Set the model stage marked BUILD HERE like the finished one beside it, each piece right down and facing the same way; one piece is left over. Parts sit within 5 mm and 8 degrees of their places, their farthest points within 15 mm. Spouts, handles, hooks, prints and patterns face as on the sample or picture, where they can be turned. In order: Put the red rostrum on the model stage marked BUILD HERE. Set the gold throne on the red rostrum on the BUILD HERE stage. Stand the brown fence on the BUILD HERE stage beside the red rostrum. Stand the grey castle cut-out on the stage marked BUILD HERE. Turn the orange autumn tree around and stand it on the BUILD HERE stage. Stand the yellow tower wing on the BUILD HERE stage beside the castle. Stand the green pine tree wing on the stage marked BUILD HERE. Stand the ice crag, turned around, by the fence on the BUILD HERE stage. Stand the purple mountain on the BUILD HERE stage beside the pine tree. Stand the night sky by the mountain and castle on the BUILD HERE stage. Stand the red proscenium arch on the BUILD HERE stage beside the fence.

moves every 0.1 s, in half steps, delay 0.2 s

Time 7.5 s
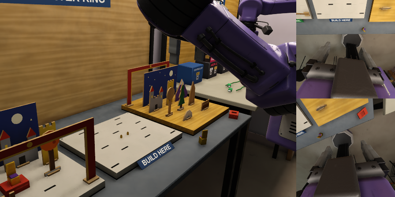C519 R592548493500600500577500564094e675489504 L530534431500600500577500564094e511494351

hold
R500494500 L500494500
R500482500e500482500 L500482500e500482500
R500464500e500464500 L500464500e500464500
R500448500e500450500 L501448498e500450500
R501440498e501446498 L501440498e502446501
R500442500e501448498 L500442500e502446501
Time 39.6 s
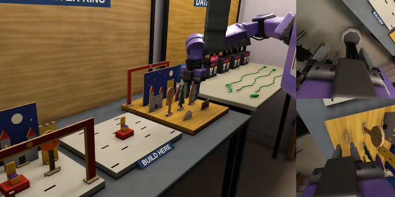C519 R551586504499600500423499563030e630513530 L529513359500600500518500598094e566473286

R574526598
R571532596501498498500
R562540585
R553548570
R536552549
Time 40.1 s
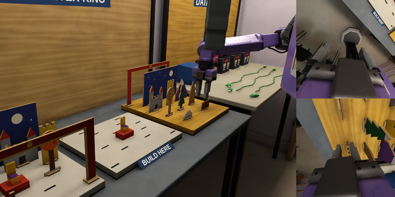C519 R567592526499600499422500563030e650523524 L529513359500600500518500598094e566473286

R523552529
R511542513501500498500
R502530504
hold
R500506500
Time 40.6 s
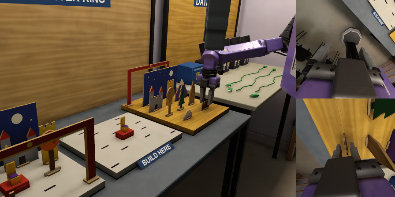C519 R572603533500600500422500563030e652525523 L529513359500600500518500598094e566473286

hold
hold
R501500498500500500470
hold
hold
hold
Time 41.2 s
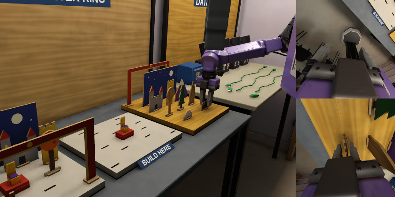C519 R572603533500600500422500563004e652525523 L529513359500600500518500598094e566473286

R500494500
R500484500
R500468500
R498450499
R491434491
R481422479
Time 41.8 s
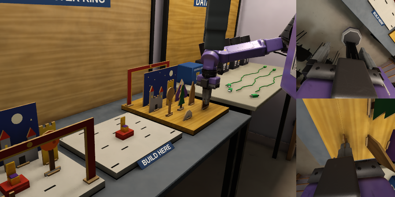C519 R572600533500600500422500563004e654525523 L529513359500600500518500598094e566473286

R462422460
R445432440
R430448422
R422466414
R417482407
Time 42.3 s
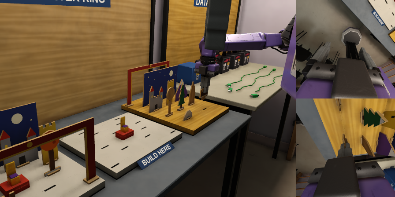C519 R565583525500600500422500563004e646521526 L529513359500600500518500598094e566473286

R415492406
R415500406
R415504406
R413506405e374448490
R413506405e375462478
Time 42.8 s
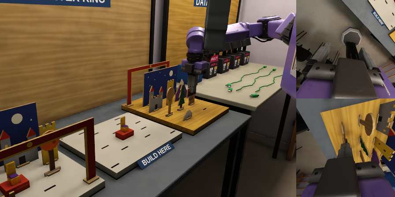C519 R546580503501600501422500563004e620507530 L529513359500600500518500598094e566473286

R412506404e373476467
R413506405
R412506404
R413506405
R413506405
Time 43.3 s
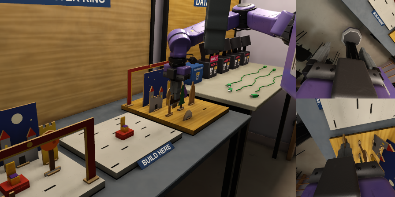C519 R526581481501600501422500563004e591501522 L529513359500600500518500598094e566473286

R413506405
R413508405
R413510405
R413514405
R414520408
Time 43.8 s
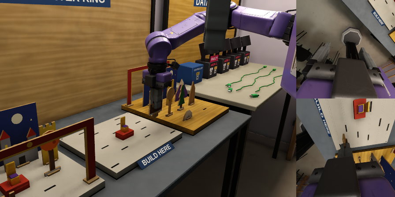C519 R507583459501600500422500563004e568502505 L529513359500600500518500598094e566473286

R421528415
R431538428
R447546447
R466552465
R480548483
